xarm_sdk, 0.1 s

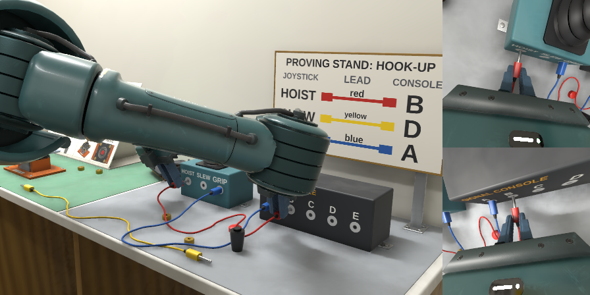R 592 -216 60, 41 17 -89, 4 -98 -17, 14. L 599 103 52, 40 -16 -90, 0 -98 18, 14. Base. Camera -187 -717 406, 74 63 -23, 65 -76 0
right.set_servo_cartesian([592.3, -216.1, 59.7, -169.1, -24.5, -2.5])
right.set_gripper_position(105)
left.set_servo_cartesian([599.3, 102.8, 52.3, 168.8, -23.4, 4.3])
left.set_gripper_position(107)
base.move(0.0, 0.0, 0.0)

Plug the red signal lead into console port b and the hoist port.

right.set_servo_cartesian([606.5, -215.9, 59.7, -169.1, -24.6, -2.5])
right.set_gripper_position(50)
left.set_servo_cartesian([613.5, 103.0, 52.3, 168.8, -23.5, 4.4])
left.set_gripper_position(61)
